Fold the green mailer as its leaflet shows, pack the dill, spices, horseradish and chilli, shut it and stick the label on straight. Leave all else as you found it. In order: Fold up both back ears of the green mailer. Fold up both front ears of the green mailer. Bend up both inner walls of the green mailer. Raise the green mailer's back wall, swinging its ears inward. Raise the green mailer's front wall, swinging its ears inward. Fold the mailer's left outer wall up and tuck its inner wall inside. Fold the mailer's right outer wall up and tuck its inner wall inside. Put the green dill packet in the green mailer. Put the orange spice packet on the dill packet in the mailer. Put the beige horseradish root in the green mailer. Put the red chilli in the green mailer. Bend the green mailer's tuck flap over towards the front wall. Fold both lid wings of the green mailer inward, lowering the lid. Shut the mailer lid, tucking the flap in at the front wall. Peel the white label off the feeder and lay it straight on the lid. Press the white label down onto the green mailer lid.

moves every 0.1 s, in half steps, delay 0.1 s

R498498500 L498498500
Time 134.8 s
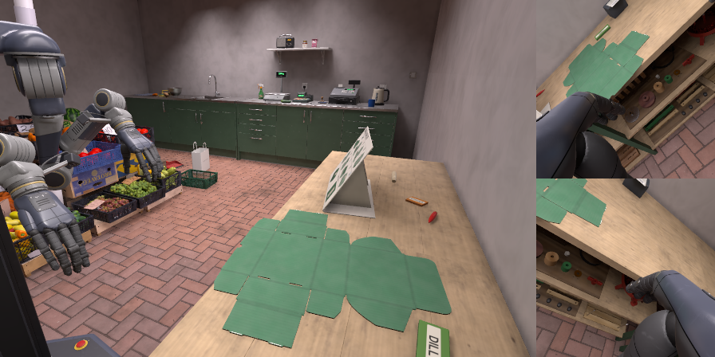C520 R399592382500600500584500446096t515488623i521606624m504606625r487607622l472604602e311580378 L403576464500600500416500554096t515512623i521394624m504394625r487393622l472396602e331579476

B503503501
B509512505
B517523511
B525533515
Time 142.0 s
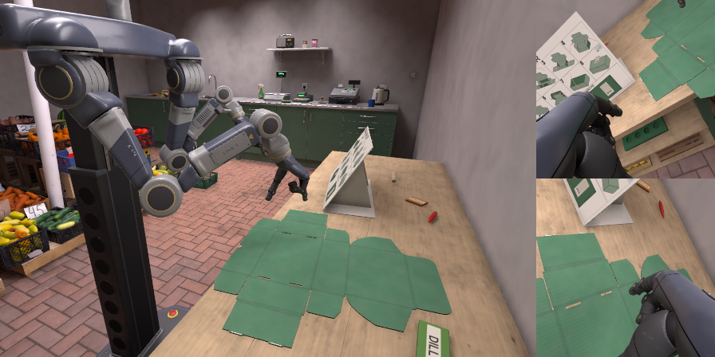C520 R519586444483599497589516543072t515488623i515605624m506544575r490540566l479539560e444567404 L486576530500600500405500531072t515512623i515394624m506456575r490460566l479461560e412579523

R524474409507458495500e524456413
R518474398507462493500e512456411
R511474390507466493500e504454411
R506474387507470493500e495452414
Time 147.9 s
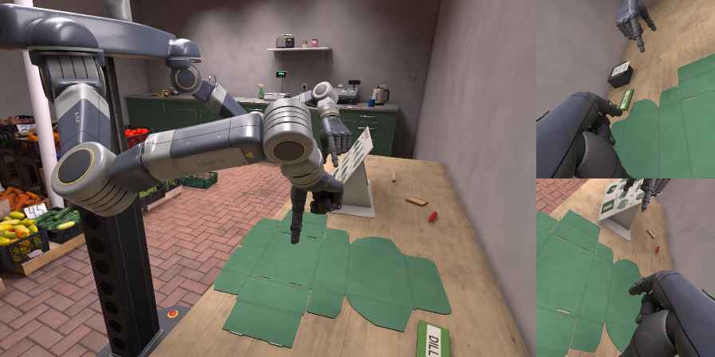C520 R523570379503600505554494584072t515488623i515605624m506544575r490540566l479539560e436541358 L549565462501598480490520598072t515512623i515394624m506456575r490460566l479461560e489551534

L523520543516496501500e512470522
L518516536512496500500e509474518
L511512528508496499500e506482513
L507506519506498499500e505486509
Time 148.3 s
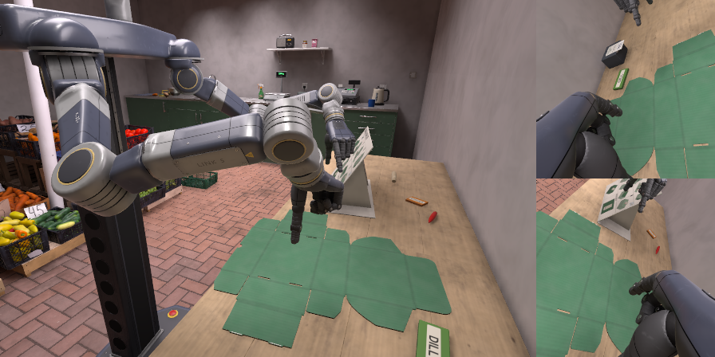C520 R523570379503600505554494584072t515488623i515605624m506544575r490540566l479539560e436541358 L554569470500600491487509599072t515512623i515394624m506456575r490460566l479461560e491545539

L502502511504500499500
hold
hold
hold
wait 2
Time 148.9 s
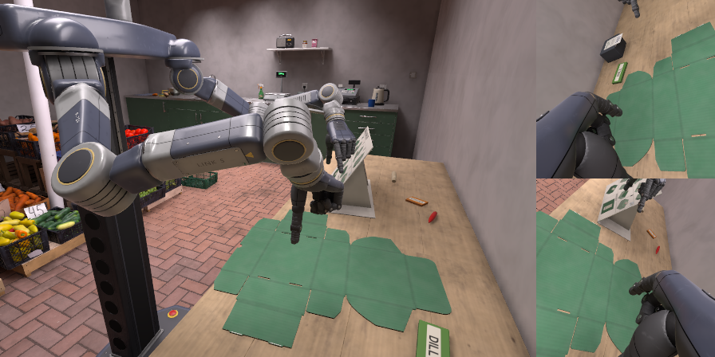C520 R523570379503600505554494584072t515488623i515605624m506544575r490540566l479539560e436541358 L555570473501600493486507599072t515512623i515394624m506456575r490460566l479461560e492543541

L496498501
hold
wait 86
R500500498502500498500t500507502i500487502 L498498500500498500500t500493502i500507502
R503500496t500512501i500483498 L500498500t500488502i500511502
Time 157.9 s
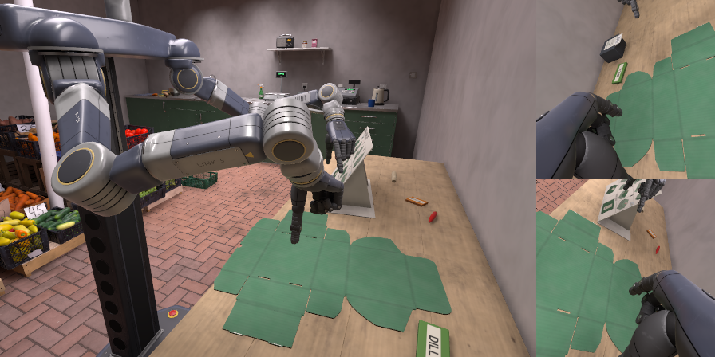C520 R523570378504600506554493584069t515489623i515602625m506544575r490540566l479539560e436541358 L555570473501600493486507599070t515511623i515396624m506456575r490460566l479461560e492544541

Rt500511501i500485496 Lt500489501i500512501
Rt500510499i500488486 L500498500t500490499i500511495
Rt500509494i501491487 Lt500492494i500510490
Rt500511487i500497492 Lt500490488i501512483
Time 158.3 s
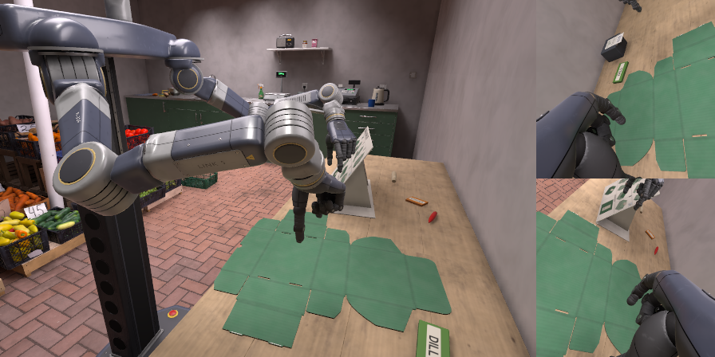C520 R524570378504600507554492584042t515505623i515580613m506544575r490540566l479539560e437541358 L555570473501600493486507599046t515496623i515414621m506456575r490460566l479461560e492543541

Rt501511488i500501501m500500499 Lt500489484i499504493
Rt500512499i501491497m500500498r500500499l500501498 Lt500495491i500503493
Rt499499500i500497496m500499500r501500500l500500499 Li499500499
R498500502t500500494i500500497 L498502502t500495500i501507498m500500498r500499498l500500499
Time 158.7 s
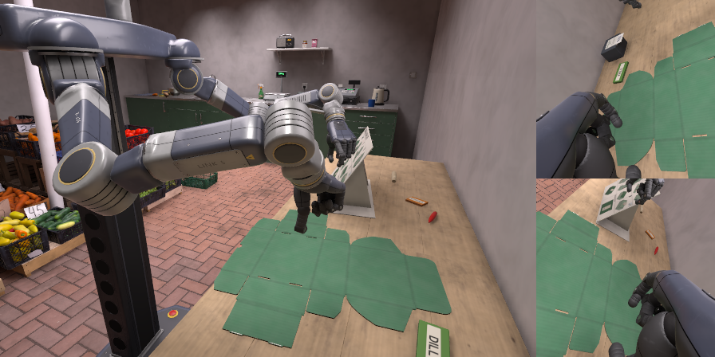C520 R524570378504600506554492584028t516517615i516575610m506544574r490540565l478539559e437541358 L555570473501600493486507599033t516486610i515421610m506456575r490460566l479461560e492543541

R498510502t500498492i500504499m500500501r500500501e504508501 L498510502t499499500i500501500m500500499r500499500l500499500e502510498
R498524502e504522501 L498524502t500493499i501507498m500500498r500500498l500499498e502524498
R498538500t500500498e504536501 L498536500t501488498i502510497m500500497r500500497l501500497e503536496
R498546500e504544503 L498548500t501486497i502512496m500500497l501500497e501544496
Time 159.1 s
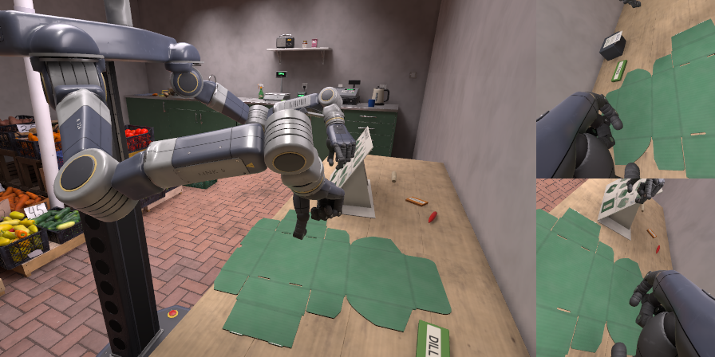C520 R524576378504600506554492584031t516515608i516578608m506544575r490540566l478539559e437546358 L555575473501600493486507599022t516479609i517429608m506456572r490460564l479460558e492548541

R498552500e501546504 L498554500t500506498i499493500m500500502r500500502l500500502e499548496
R498546502e504542503 L496546501r500500502l500500502e501544496
R496542501e504540503 L496540501m500500503r500500502e500540498
R496534501e504536501 L498534502r500500501l500500501e502536498
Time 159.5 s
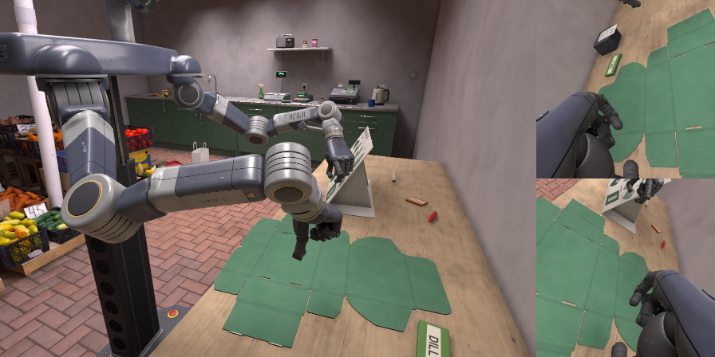C520 R524585378504600506554492584031t516515607i516578608m506544575r490540566l478539559e437554359 L555585473501600493486507599028t516483607i516423608m506456573r490460565l479461559e491556541

R498536500e504536501 L498536500e503536496
R498538500e504536501 L498536500e503538496
R498538502e504538501 L498538500e503538496
R498536502e504538501 L498538502e502538498
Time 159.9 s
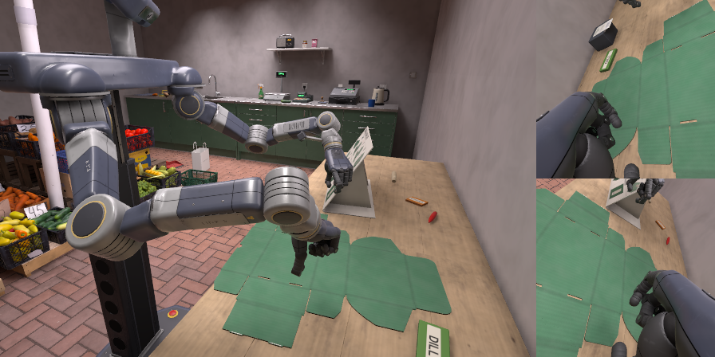C520 R524594378504600506554492584031t516515607i516578608m506544575r490540566l478539559e436562359 L555594473501600493486507599031t516485607i516422608m506456574r490460566l479461559e491565541

R498530502e506536501 L498532502e504536499
R498518500e506526499 L498518502e506526499
L498504500
hold
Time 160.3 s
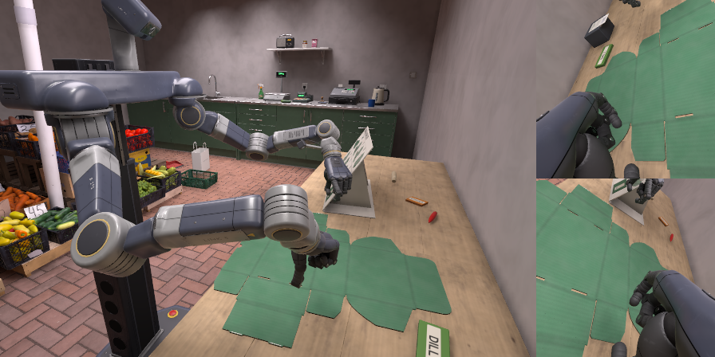C520 R524600378504600506554492584031t516515607i516578608m506544575r490540566l478539559e437570358 L555600473501600493486507599031t516485607i516422608m506456574r490460566l479461559e492573541

hold
hold
R498502502
R504514503 L502514498
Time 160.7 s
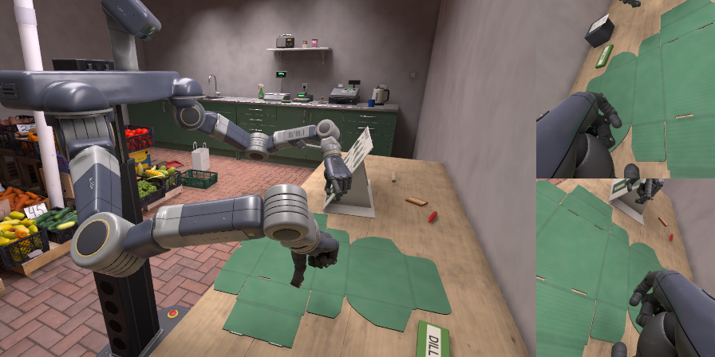C520 R524600378504600507554492584031t516515607i516578608m506544575r490540566l478539559e437570358 L555600473501600493486507599031t516485607i516422608m506456574r490460566l479461559e492573541

R517544505 L510544490
R527570507 L518570481
R531578508498498500500 L522580480
R527574509 L519574483
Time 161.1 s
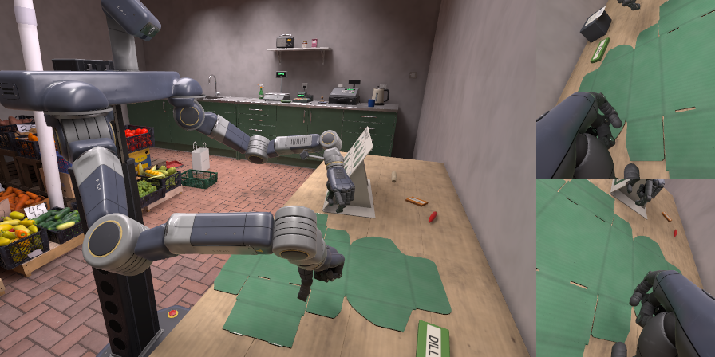C520 R529613379504600506554493584031t516515607i516578608m506544575r490540566l478539559e441573363 L559613469500600493486507599031t516485607i516422608m506456574r490460566l479461559e492576536

R519564507 L512564488
R511556506 L504554491
R503548505 L499548494
R499538504 L497538495
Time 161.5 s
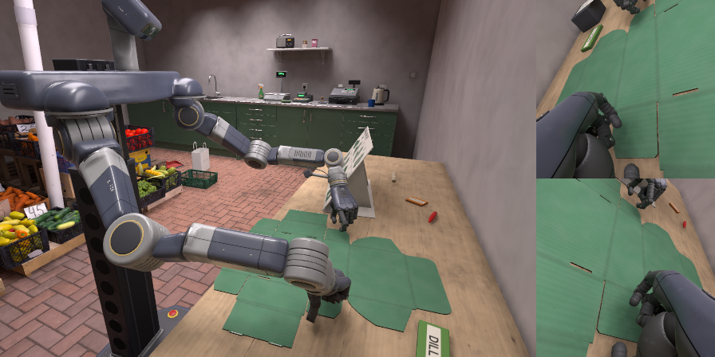C520 R532625381504600506553493584031t516515607i516578608m506544575r490540566l478539559e444575367 L561625467501600493486507599031t516485607i516422608m506456574r490460566l479461559e492578532

L498518500
R498510502 Le502496500
L498508500
hold
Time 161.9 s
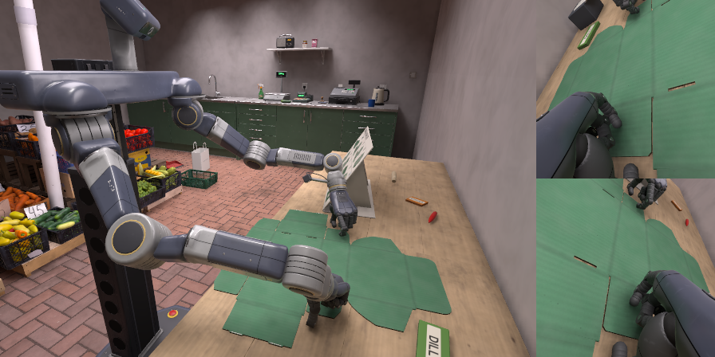C520 R533628381504600505554493584030t516516607i516578608m506544575r490540566l478539559e445575368 L561628467501600493486507599030t515484607i516422608m506456574r490460566l479461559e492579531

Lt501501500
R499508508 L497506495
R503506517e506496501 L493504484t502501500
R506500523 L492498478
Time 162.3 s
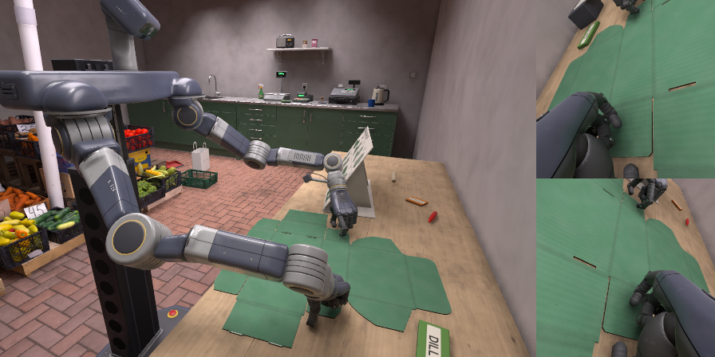C520 R533628382504600505554494584030t516516607i516578608m506544575r490540566l478539559e445575368 L561628466501600493486507599031t515485607i516422608m506456574r490460566l479461559e492579530

R503488519 L493486484
R500474512502500500500 L494472491t501500500
R500460514 L490460488498502500500
R502452521 L487452481498508500500t501498499
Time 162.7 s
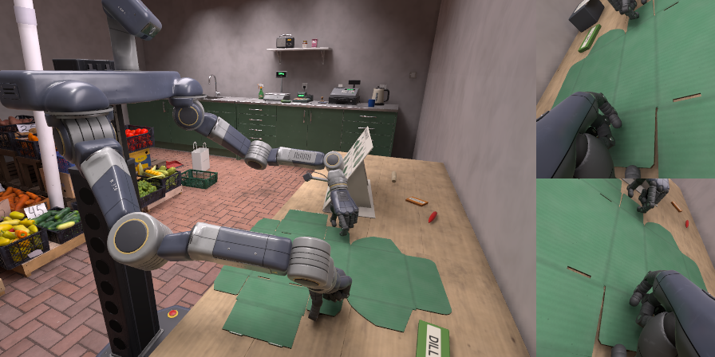C520 R534623384504600505554494584033t515513608i516578608m506544575r490540566l478539559e445574368 L560623463501600493486507599033t515487608i516422608m506456574r490460566l479461559e492578531

R506448534 L483448469500514500500
R512448547t502503498 L479448456500518500500t502497499
R516456558t502504498 L475458445498520502500
R519472564t502504500i500499500m500500499 L474474439498518502500t501497499
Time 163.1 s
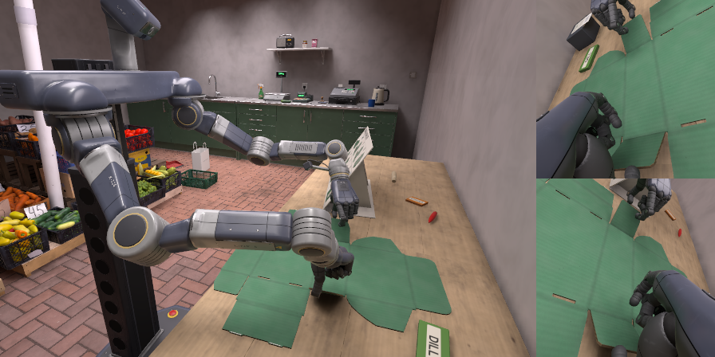C520 R536612391504600505554493584032t515514607i516578608m506544575r490540566l478539559e447571368 L557612456501600493499507600032t516486607i516422608m506456574r490460566l479461559e496573527

R519492566t501503499 L475492437498512502500t501497499
R517512562506500499500t501503500 L478510439496506501500t500497500e503502474
R517532552511500496500t501507499i501492498m500500499r500500498l501501499 L483528448491502503500t500496500i501505499m500500499r500500499l500500499e493514481
R513532541514500492500t501511498i501489497m500500497r500500497l501501497 L487530459486500501500t501490498i502511496m500500497r500500497l500500498e488522486
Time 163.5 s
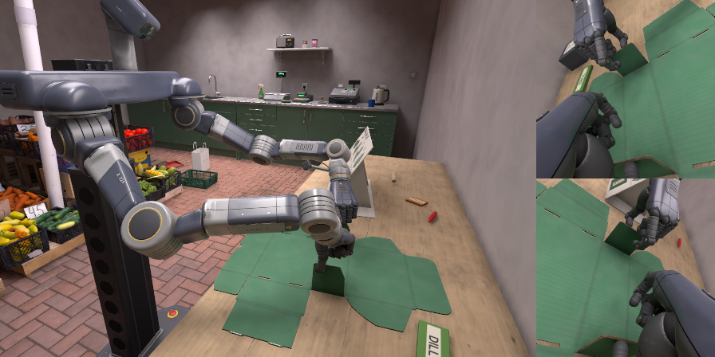C520 R540612403504600507553491584028t516517607i516577608m506544574r490540566l478539559e451571371 L553612445500600491505509600029t516483607i516422608m506456574r490460566l479461559e498572521

R504532533512500490500m500500497r500500497 L483532471484498499500t502482495i503518493l501500497
R499538526512502488500m500500497r500500497l500500498 L483538481484498499500t501485496i502513495m500500497r500500497
R498544520514502490500t501500500i500501501m500500497l500500498e489526514 L488544486482500501500t501493498i501507499m500500497r500500497l501499498
R498536510511500494500t500497501i499502502m500500498r500501499l500500499 L494538491486500501500t501498500i500501502l500500498
